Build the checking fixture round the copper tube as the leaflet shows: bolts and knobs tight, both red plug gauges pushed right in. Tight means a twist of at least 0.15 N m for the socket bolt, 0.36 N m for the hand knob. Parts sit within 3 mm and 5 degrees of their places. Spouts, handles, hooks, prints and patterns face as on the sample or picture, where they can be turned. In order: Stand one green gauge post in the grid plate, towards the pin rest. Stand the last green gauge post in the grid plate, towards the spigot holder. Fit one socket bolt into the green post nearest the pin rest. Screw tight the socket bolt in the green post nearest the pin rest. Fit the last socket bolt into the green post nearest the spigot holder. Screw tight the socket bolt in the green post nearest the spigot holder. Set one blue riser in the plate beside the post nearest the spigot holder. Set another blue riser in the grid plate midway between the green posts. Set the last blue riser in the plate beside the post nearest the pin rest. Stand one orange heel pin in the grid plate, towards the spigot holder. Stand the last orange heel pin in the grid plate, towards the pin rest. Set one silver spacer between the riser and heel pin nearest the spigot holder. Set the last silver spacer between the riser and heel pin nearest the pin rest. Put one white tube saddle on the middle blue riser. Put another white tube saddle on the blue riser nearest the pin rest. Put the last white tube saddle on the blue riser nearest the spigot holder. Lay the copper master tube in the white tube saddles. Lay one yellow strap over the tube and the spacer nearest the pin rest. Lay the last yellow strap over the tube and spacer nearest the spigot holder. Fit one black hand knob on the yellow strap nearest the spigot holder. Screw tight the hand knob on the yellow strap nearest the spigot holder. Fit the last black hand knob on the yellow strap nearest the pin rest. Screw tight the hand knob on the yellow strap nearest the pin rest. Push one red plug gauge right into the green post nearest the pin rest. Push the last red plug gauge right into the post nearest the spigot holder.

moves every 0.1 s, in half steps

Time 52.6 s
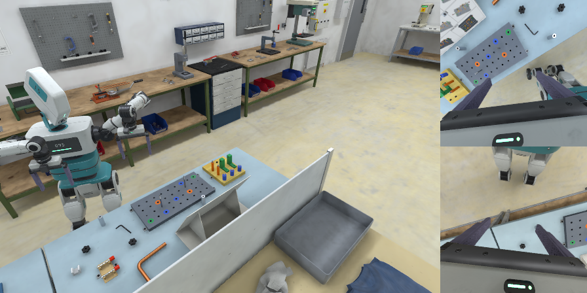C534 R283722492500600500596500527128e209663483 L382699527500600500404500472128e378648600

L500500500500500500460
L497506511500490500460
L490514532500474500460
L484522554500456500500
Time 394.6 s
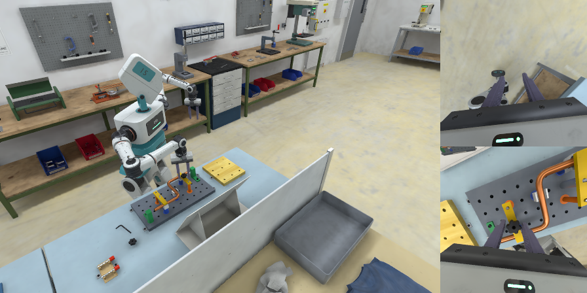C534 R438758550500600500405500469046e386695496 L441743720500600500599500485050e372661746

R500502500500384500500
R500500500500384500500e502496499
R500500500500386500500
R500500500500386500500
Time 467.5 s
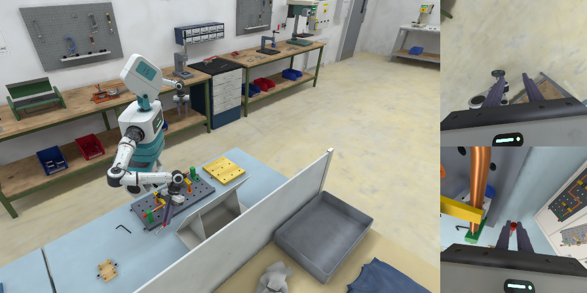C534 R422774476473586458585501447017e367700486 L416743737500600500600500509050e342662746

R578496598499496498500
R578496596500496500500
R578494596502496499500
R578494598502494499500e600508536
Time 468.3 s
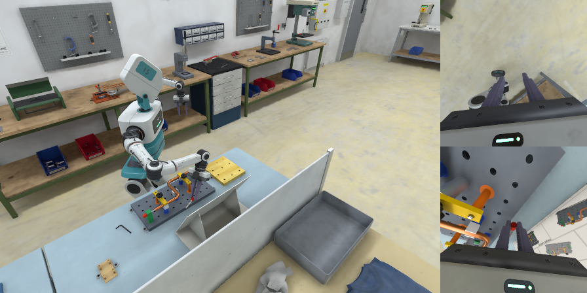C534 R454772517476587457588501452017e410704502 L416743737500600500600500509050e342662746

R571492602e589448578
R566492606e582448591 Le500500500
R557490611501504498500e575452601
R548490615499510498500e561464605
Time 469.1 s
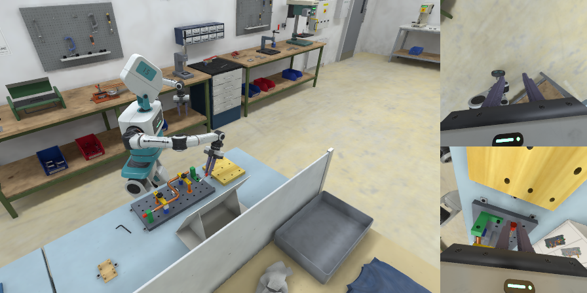C534 R474767570469587461578501438017e438691546 L416743737500600500600500509050e342662746

R485488621500530500500e513502590
R477490609500528500500e505496576
R481492578500522500500e501494556
R487494548500514500500
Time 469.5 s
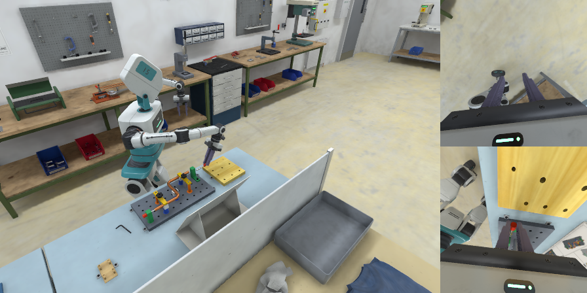C534 R470765591462587467565500424017e440690564 L416743737500600500600500509050e342662746

R494498523500508500500
hold
hold
hold
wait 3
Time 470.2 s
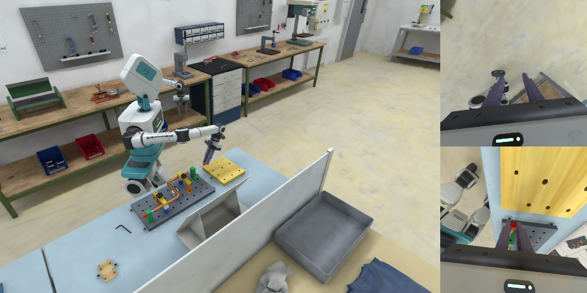C534 R469765593462587468564500423017e440691565 L416743737500600500600500509050e342662746

R498502499494496508500
R497502497488492516500
R498502499486492517500
R498500501489494512500
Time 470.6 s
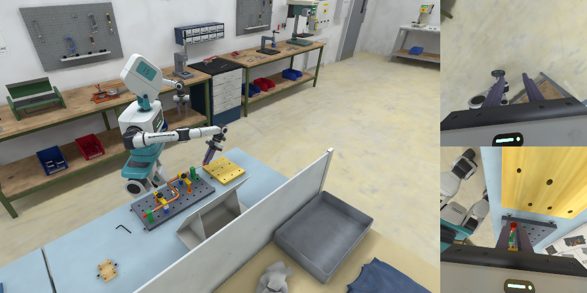C534 R469765593455580460567501426017e440696575 L416743737500600500600500509050e342662746

R498498501493496506500
hold
hold
hold
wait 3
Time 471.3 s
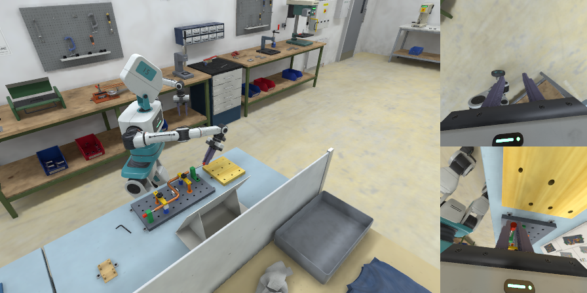C534 R469765593454578458568501427017e439697579 L416743737500600500600500509050e342662746

R494500493500502500500
R487500489500504500500
R487500489500504500500
R487500489
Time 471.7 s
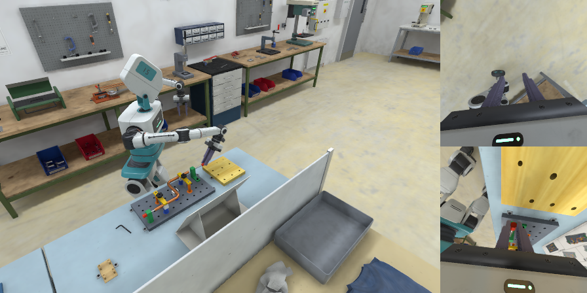C534 R466765590453578459566500425017e440696574 L416743737500600500600500509050e342662746

R487500491
R490498493
R492498494
hold
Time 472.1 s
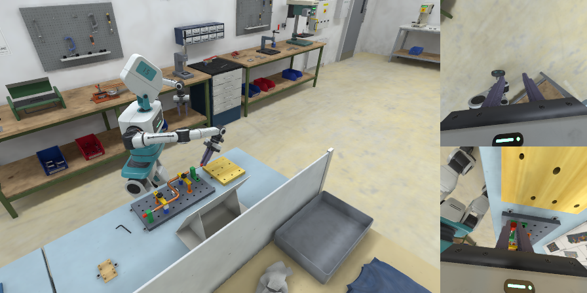C534 R465765589454578459567500425017e440694570 L416743737500600500600500509050e342662746

hold
R500500500
hold
hold
R486500487e500480479
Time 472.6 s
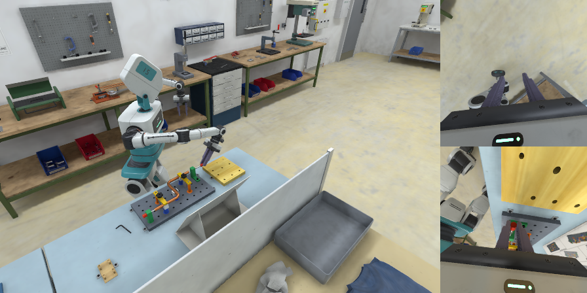C534 R465765589453578459566500425017e440694570 L416743737500600500600500509050e342662746

R472500475e500466458
R461500467e499468444
R459500466e497474445
R464500471
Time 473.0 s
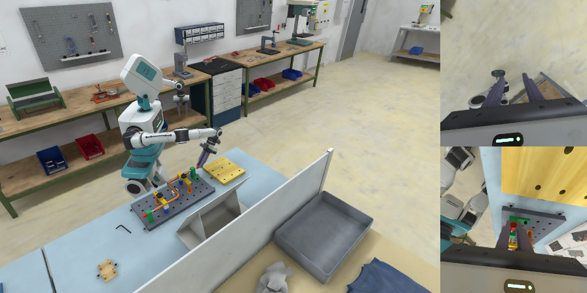C534 R458765583454579459567500425017e440687559 L416743737500600500600500509050e342662746

R472500475
R483500484
hold
R494500495
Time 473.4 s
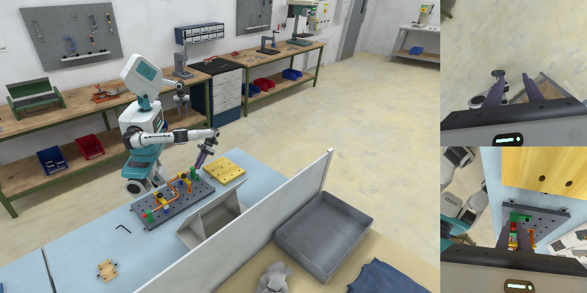C534 R455765581454579460566500425017e439686555 L416743737500600500600500509050e342662746

R498500499
hold
hold
R500500500500500500500
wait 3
R500500500500500500515
hold
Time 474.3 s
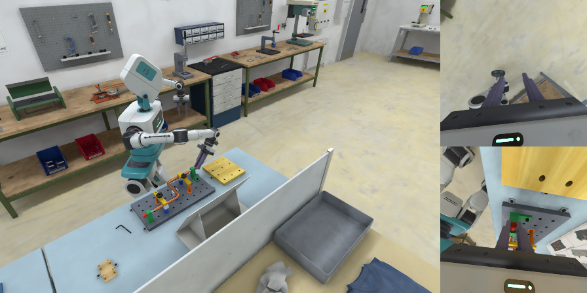C534 R455765581454579459566500425017e439686555 L416743737500600500600500509050e342662746

hold
hold
hold
hold
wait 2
